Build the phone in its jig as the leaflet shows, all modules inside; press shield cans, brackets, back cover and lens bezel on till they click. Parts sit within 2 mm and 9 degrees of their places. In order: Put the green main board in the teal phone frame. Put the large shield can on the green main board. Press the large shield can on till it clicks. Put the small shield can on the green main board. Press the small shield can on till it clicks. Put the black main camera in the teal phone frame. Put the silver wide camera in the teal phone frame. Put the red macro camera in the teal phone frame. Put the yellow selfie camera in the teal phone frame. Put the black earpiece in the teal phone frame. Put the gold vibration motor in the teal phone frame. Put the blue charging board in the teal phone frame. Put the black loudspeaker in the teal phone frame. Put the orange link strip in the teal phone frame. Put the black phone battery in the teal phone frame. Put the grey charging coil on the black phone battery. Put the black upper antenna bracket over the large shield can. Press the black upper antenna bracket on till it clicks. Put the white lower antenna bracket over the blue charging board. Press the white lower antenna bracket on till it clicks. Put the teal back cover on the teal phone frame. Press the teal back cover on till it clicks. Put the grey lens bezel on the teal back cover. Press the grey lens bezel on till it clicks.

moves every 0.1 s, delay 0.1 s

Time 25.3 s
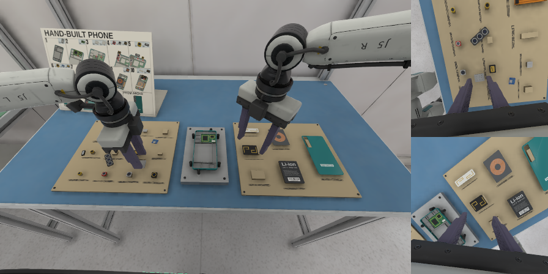C550 R535600327499600500574501433066e596513289 L450612321500600500499500600038e384536285 E502550

R525497488500483500500
R525497488500483500500
R525496488500482499500
R525496488500482499500
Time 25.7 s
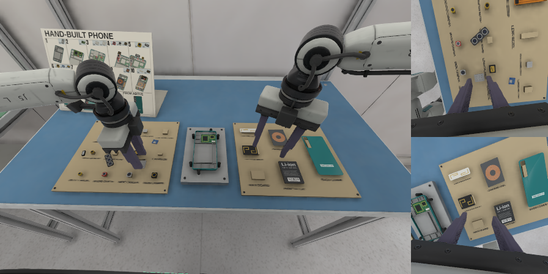C550 R547599321499600501590501455066e607514282 L450612321500600500499500600038e384536285 E502550

R525497488499482500500
R525497488499482500500
R525497488500483499500
R523497489500484499500
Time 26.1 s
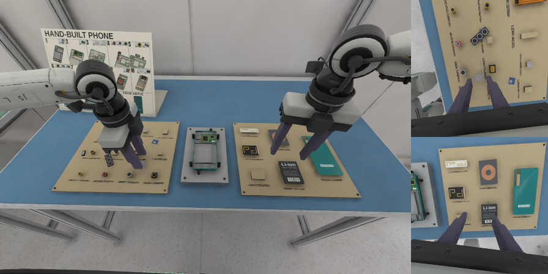C550 R558597316499600500598501482066e617516273 L450612321500600500499500600038e384536285 E502550

R518498491500487499500
R513499494500492500500
R507499497499497500500
hold
